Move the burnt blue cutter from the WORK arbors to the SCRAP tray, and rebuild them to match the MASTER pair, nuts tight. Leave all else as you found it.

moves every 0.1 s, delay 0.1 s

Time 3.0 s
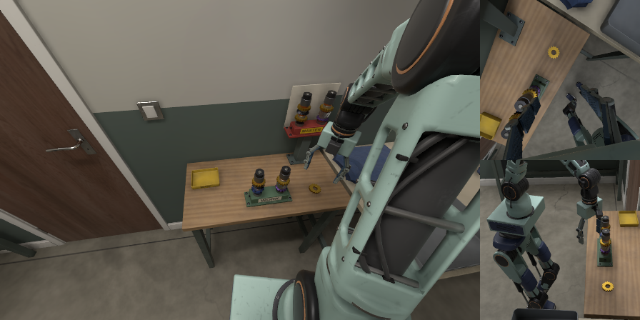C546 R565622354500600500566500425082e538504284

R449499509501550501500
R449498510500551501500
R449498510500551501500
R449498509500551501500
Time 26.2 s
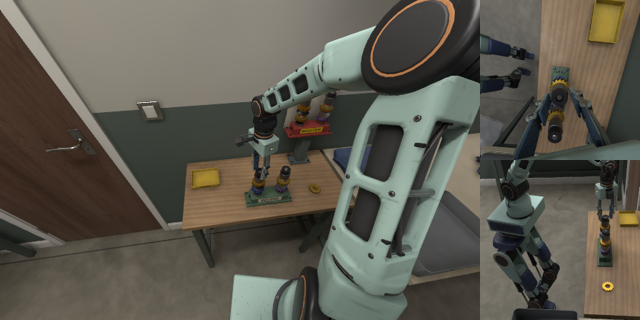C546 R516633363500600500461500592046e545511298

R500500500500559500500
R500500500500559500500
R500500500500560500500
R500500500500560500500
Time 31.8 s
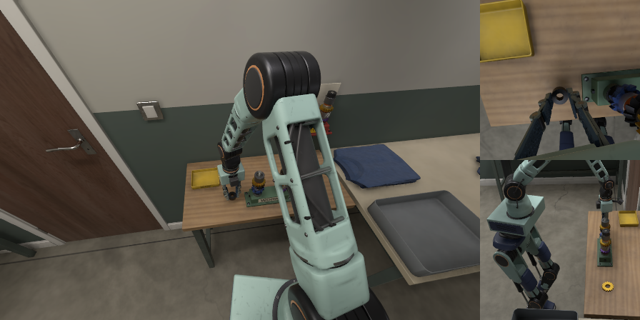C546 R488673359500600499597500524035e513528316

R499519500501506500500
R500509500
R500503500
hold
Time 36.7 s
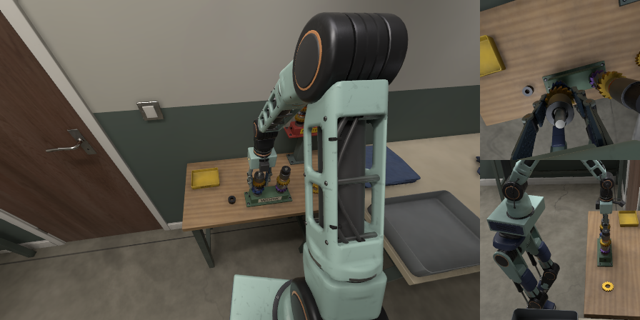C546 R517653363500600499599500515056e528516306

R500460500
R500447500
R500441499
R499444501
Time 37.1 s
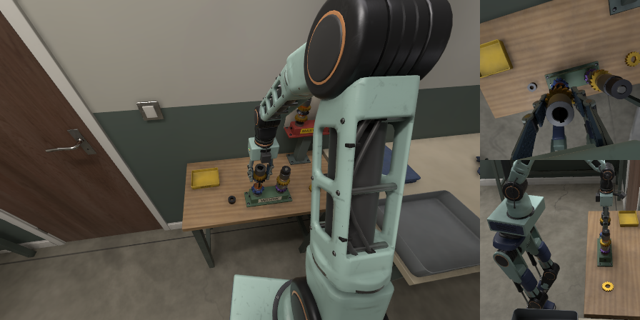C546 R517639363500600500599500515056e529510298

R495455507
R490472514
R484501522
R481525527
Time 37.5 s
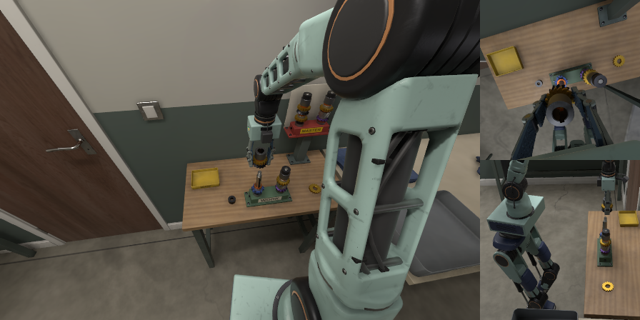C546 R514620367500600499599500515056e528508293

R482542527
R484546524
R486549520
R488550517
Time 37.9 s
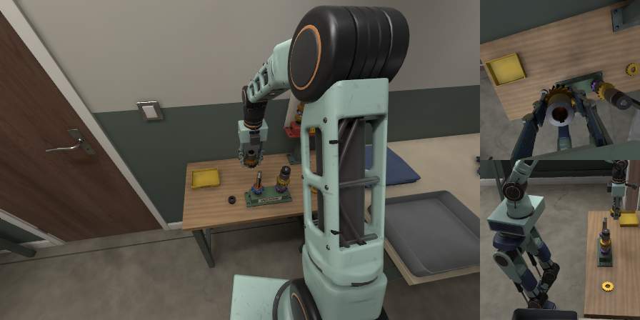C546 R506638377500600498599500515056e524519310

R491552514
R493553511
R496553507
R498553503
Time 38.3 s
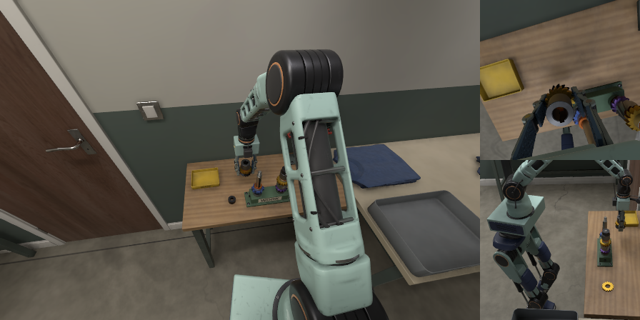C546 R502661383500600498599500515056e520533323

R500545501
R501534500
R501520500
R500510499
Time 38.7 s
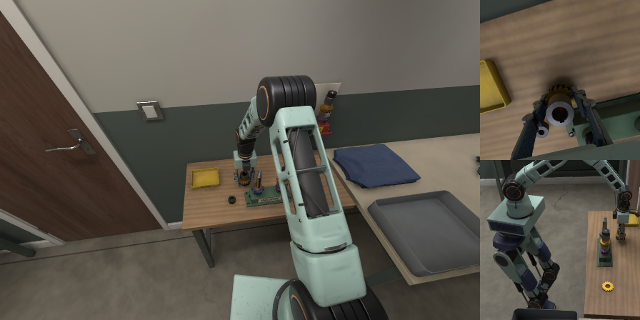C546 R502680383500600499599500515056e519543329

hold
R500501500
hold
hold
R500498500
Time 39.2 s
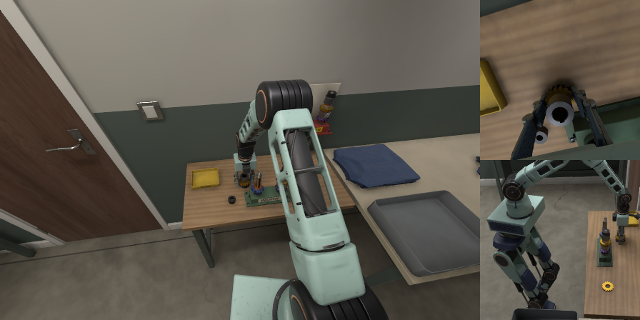C546 R502681384500600499599500515056e518543330

hold
hold
hold
R500500500500500500517
hold
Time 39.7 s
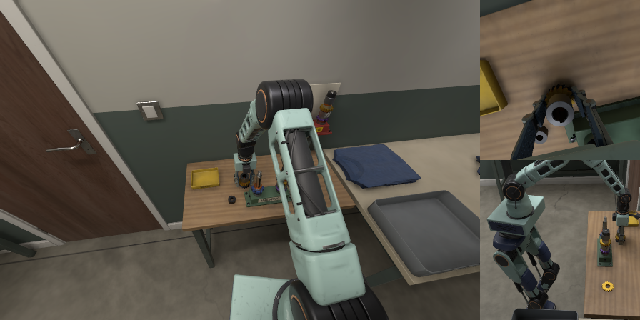C546 R502681383500600499599500515056e519543329

hold
hold
R500498500
R500492500
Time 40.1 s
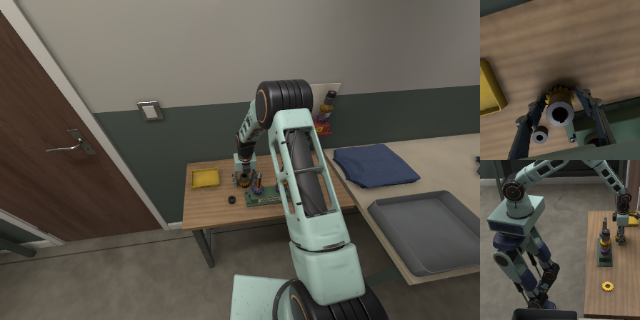C546 R502681383500600499599500515073e518543329

R500482499
R501467498
R503457495
R508454489
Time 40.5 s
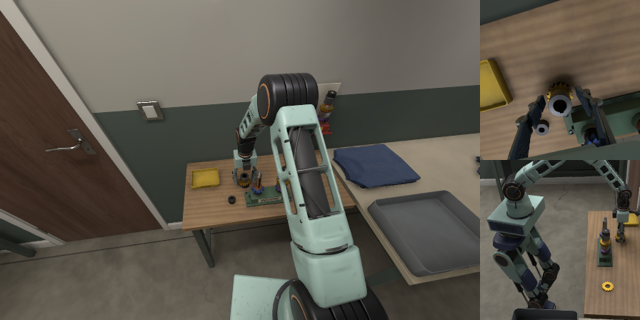C546 R503670383500600500599500515073e520534324

R513458481
R518464474
R521471470
R523484467
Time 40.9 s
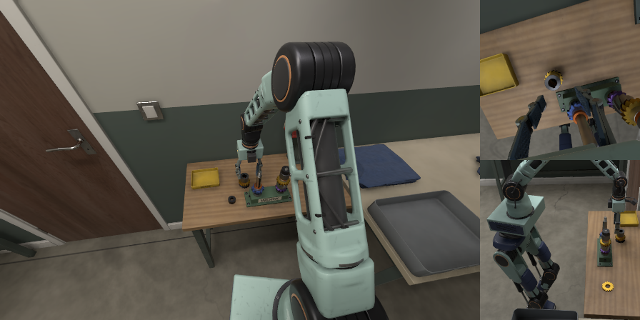C546 R508654376500600500599500515073e524523314

R522499470
R514518479
R507527490
R503524496
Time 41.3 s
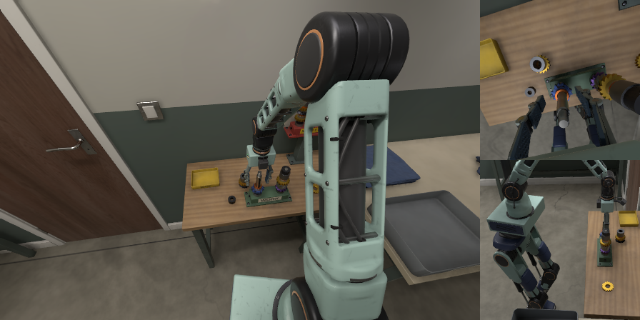C546 R516655363499600500599501515073e528518309

R501514499
hold
hold
hold
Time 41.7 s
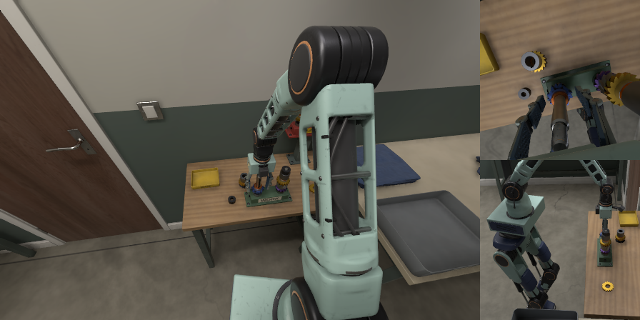C546 R517660363500600499599500515073e528520311

R500500500500500500460
R500500500500500500460
R500500500500500500460
R500500500500500500460
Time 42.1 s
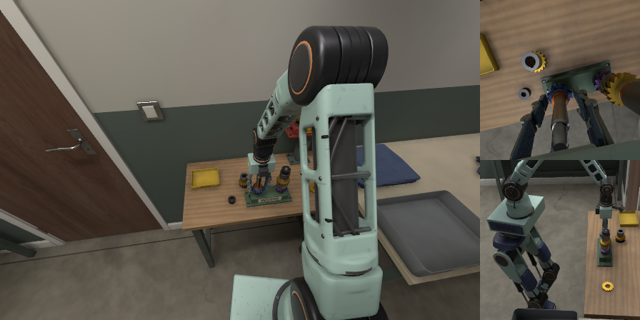C546 R517660363500600499599500515057e528520311

R500500500500500500490
R500500500500500500490
R500500500500500500490
R500493500
R500484500
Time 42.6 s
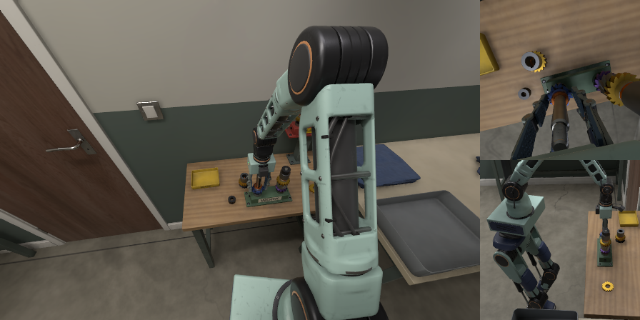C546 R517660363500600499599500515056e528520311

R500469500
R500455500
R500448500
R500446500
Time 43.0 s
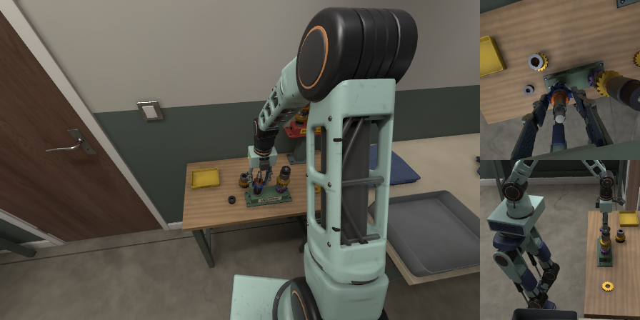C546 R517645363500600500599500515056e529512300

R499447501
R497450503
R489461513
R478475524
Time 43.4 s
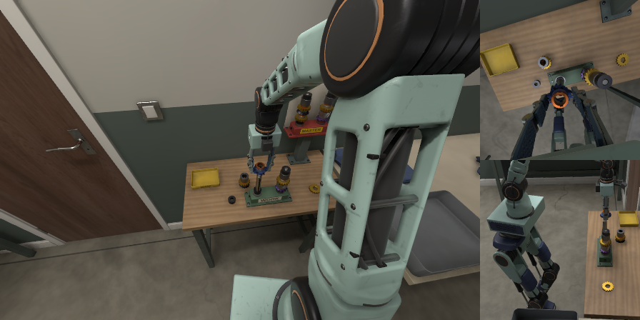C546 R516625363500600500599500515056e530507291

R468493532
R462506534
R460516530
R459521527
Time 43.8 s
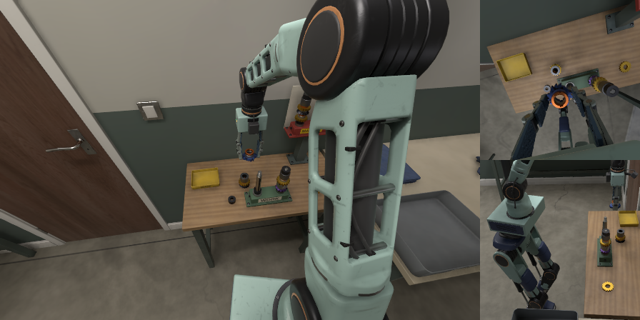C546 R502621377500600498599500515056e523514303

R458525523
R458527520
R459529516
R458531513
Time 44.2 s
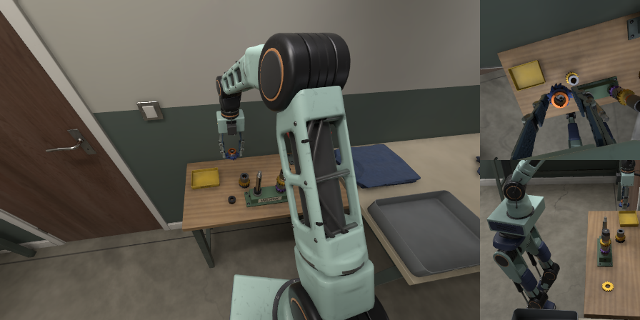C546 R486631385500600498599500515056e516523312

R459533509
R461534506
R463536504
R465537503
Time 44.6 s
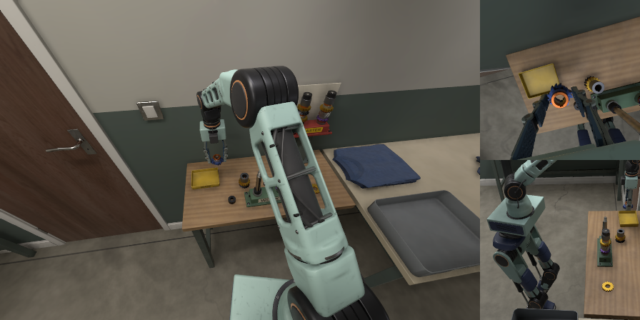C546 R469645390500600499599500515056e506536321

R469540501
R473542500
R482536499
R492525499
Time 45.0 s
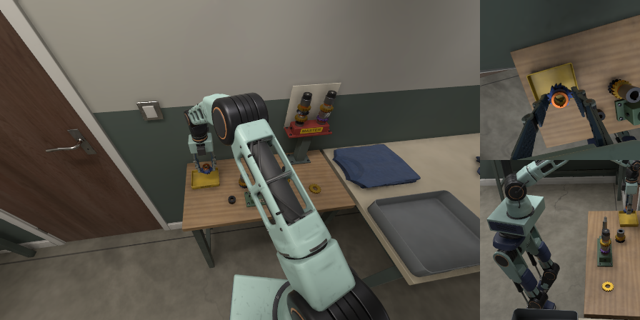C546 R455662390500600499599500515056e496550326

R498513500
hold
hold
hold
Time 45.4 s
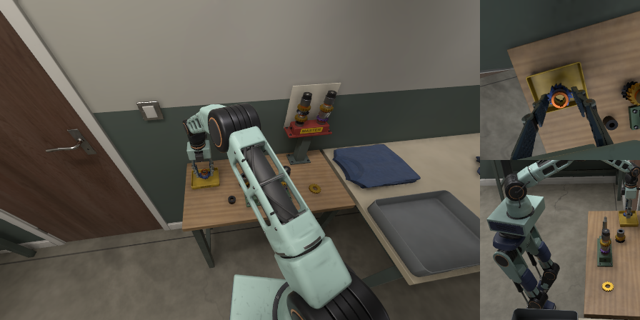C546 R453670390500600499599500515056e495555327

hold
hold
R500507500
R500515500
R500521500
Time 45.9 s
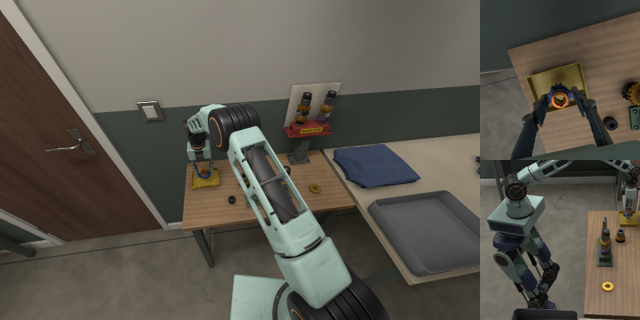C546 R453672390500600499599500515056e494557328

R500520500
R500514500
R500508500
R500503500
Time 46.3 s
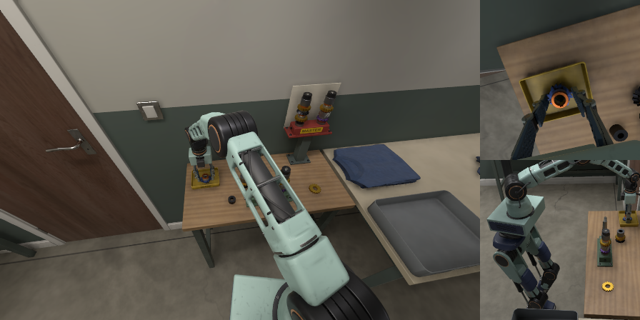C546 R453679390500600499599500515056e493561329

hold
hold
R500500500
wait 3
R500500500500500500516
hold
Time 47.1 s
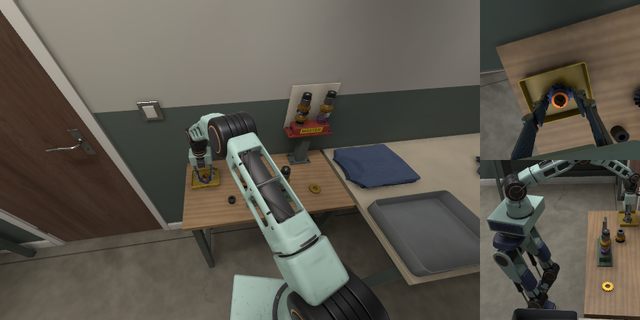C546 R453679390500600499599500515058e493561329

hold
hold
R500497500
R500490500
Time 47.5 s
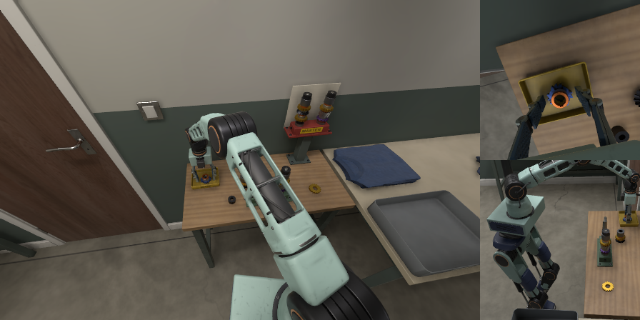C546 R453679390500600499599500515073e493561329

R502480500
R505469500
R514465502
R531471504
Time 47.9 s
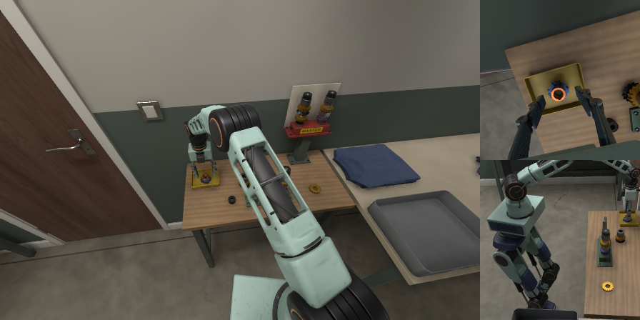C546 R454669390500600499599500515073e495555327

R546481505
R552487505
R553490505
R553493503
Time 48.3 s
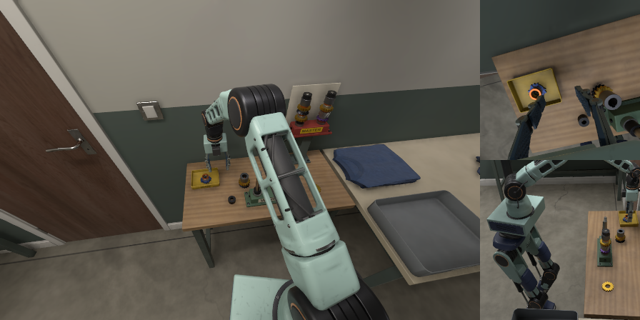C546 R476661393499600500599501515073e508542326

R553495502
R553496501
R555496500
R554498499
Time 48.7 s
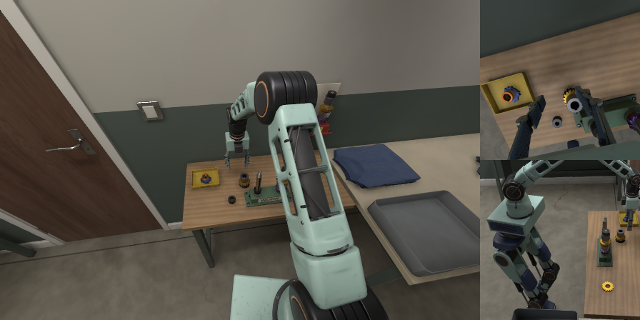C546 R500659393499600499599501515073e521536325

R554499498
R554500497
R555500495
R554501494
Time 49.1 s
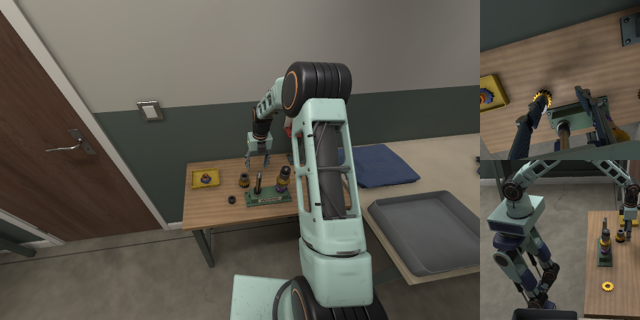C546 R520659392499600499599501515073e530534325

R553502493
R554503492
R553504490
R552505490
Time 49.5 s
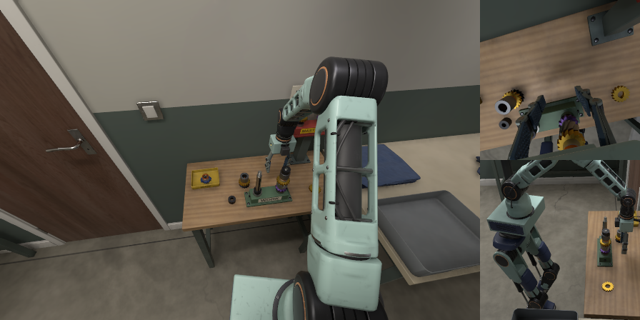C546 R543659389499600499599501515073e542532323

R553507489
R552508487
R551510486
R551512485
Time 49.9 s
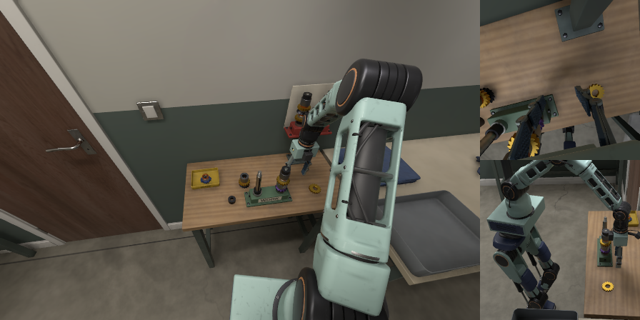C546 R566663384499600499599501515073e554532321

R549515486
R546519485
R539523487
R524522492
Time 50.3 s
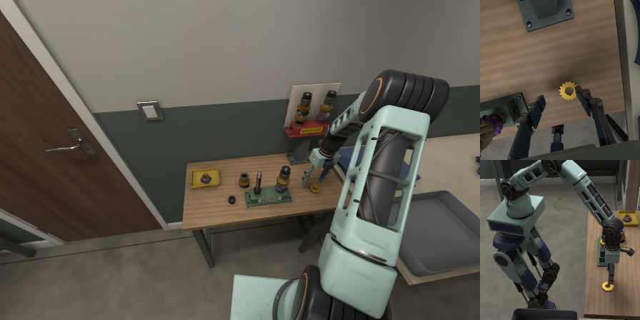C546 R588671377499600499599501515073e568538320

R510516496
R503508498
R501502500500500499500
hold
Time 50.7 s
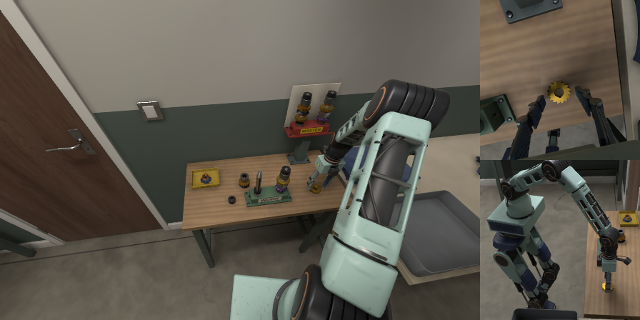C546 R591676376499600500599501515073e570541320

hold
R499505501
R498511501
R498512501
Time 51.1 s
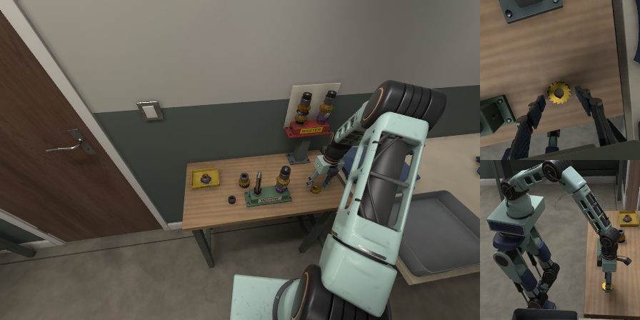C546 R590678377500600499599501515073e570542322

R500508501
R500504500
hold
hold
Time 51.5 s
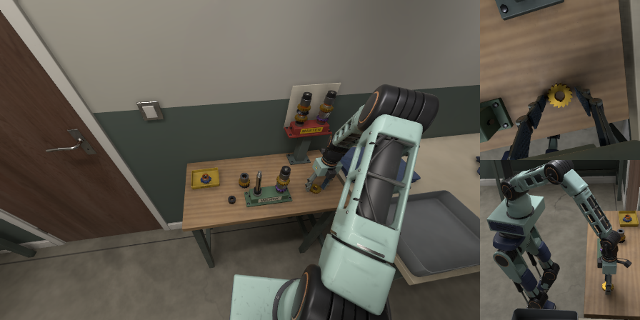C546 R590680377500600499599500515073e570544322

R500500500500500500460
R500500500500500500460
R500500500500500500460
R500500500500500500460
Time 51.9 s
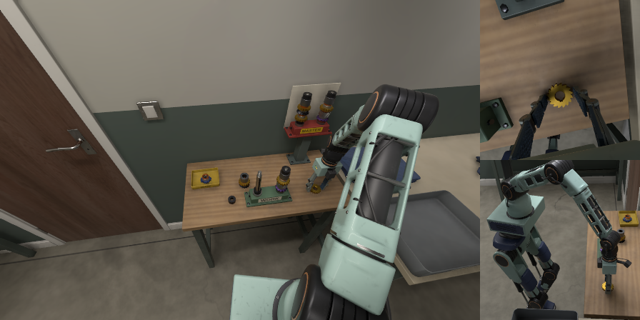C546 R590680377500600499599500515057e570544322

R500500500500500500490
R500500500500500500490
R500498500500500500490
R500491500
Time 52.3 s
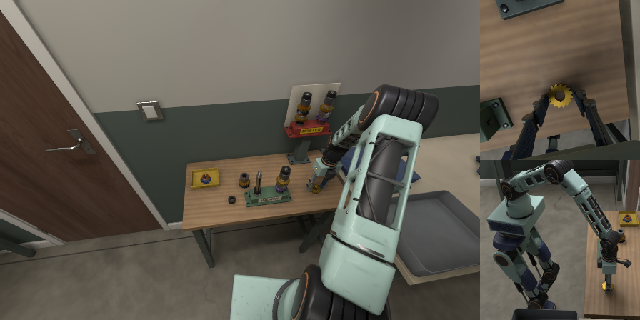C546 R590680377500600499599500515057e570544322

R500480500
R500464500
R500451500
R498445499
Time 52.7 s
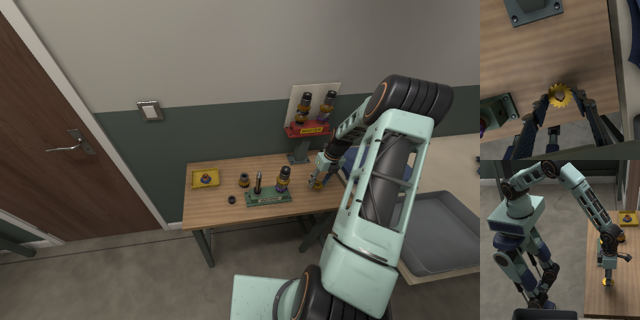C546 R590669377500600500599500515056e569538319

R494446498
R485449497
R475453496
R466458494
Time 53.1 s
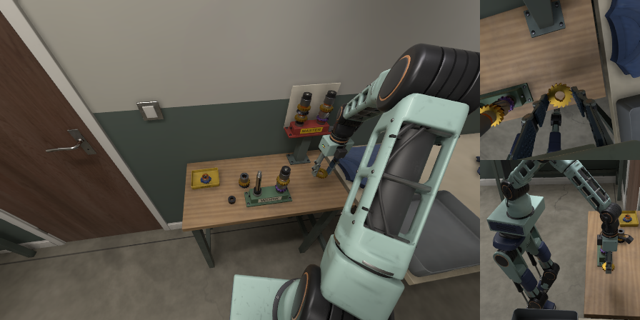C546 R586646376500600500599500515056e563525310

R460463493
R456469492
R454474492500499501500
R451477491
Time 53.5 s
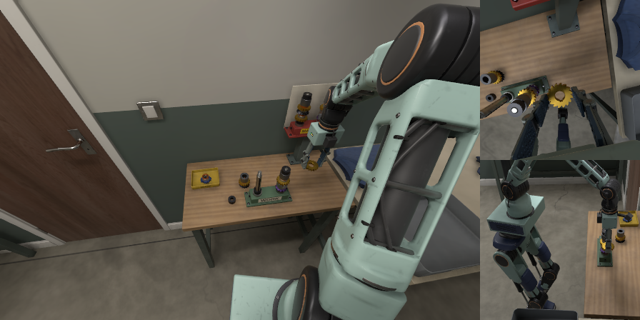C546 R568631373500600500599500515056e553515301

R450480491
R449484491
R448487491
R447491491
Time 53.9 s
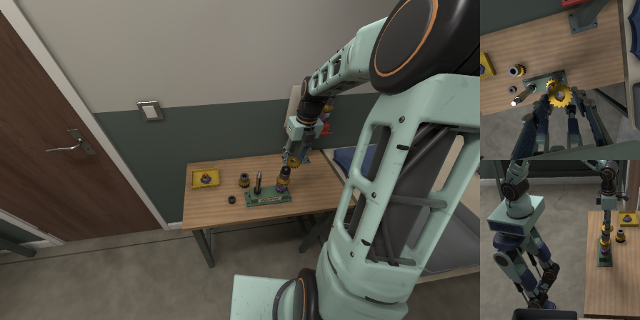C546 R546623368500600500599500516056e543508293

R447495491
R448503491
R452510491
R466515494500499501500
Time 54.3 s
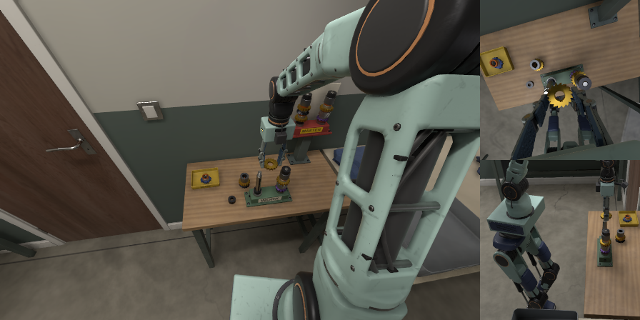C546 R524623364500600500599500516056e536506290

R483516497
R495510499
R499503500
hold
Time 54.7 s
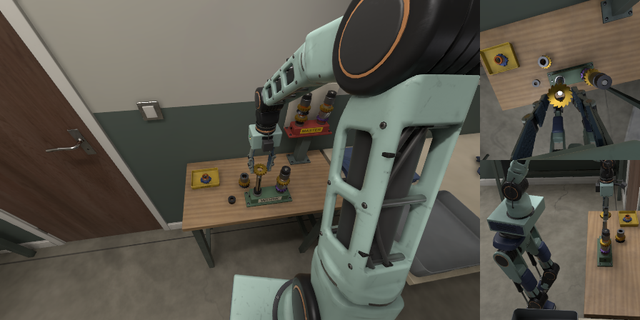C546 R517628363499600500599501517056e533507292

hold
R501507500
R501514500
R500518500
R500518500
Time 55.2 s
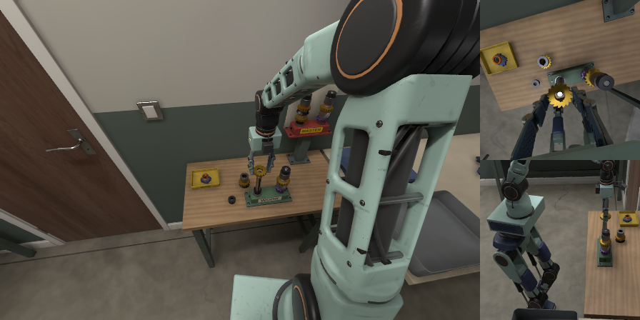C546 R517631363499600500599501517056e533508294

R500517500
R500516500
R500518500
R500522501
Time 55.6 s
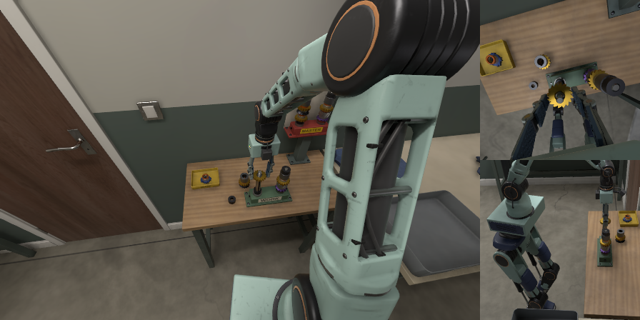C546 R517639363499600500599501517057e533511298

R500532500
R499539501
R500536501
R500528501
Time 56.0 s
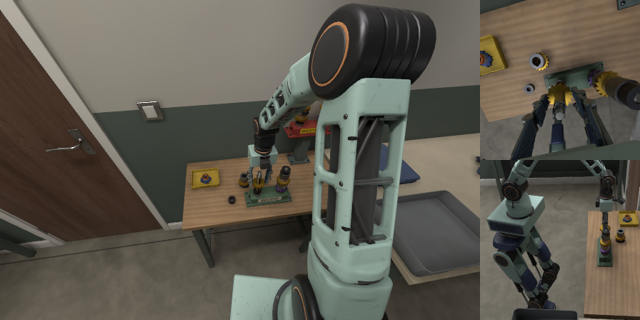C546 R517652363499600499599501516057e532516307

R500517500
R500509501
hold
hold
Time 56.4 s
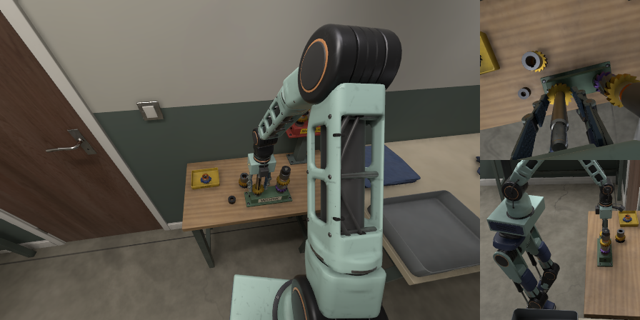C546 R517660363499600500599501516057e532520312

R500500501
hold
hold
hold
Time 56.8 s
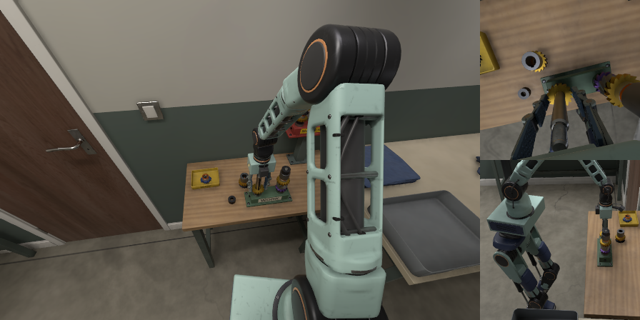C546 R517660363499600500599501516056e532520312

R500500500
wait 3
R500500500500500500516
hold
hold
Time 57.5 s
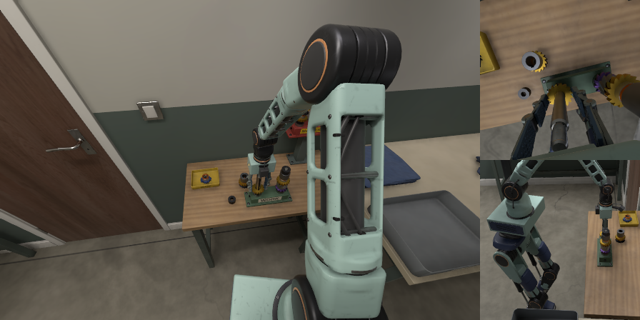C546 R517660363499600500599501516061e532520312

hold
hold
R500495500
R499488501
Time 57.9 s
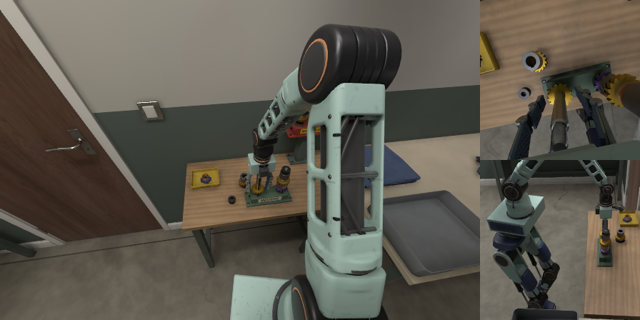C546 R517660363499600500599501516073e532519311

R490483510
R478484524
R466489533
R459495536
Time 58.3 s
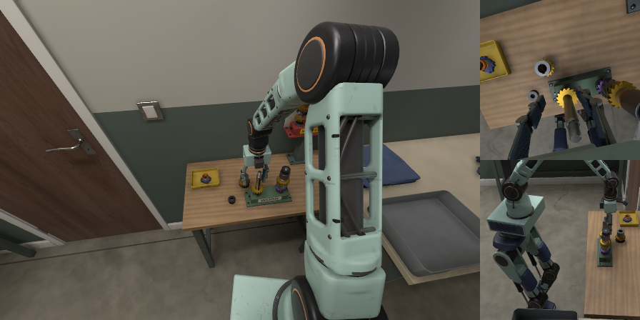C546 R511654370499600500599501516073e530519311

R454499534
R452503530500501500500
R450506525
R447508522501500500478
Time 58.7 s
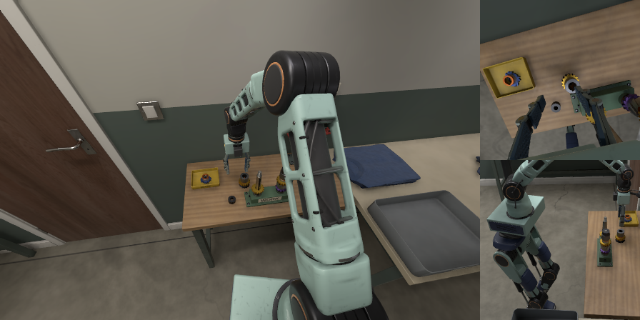C546 R488654385500600499599500516073e517532321

R447511516501500500500
R446513512
R447518507
R449523503501501501500
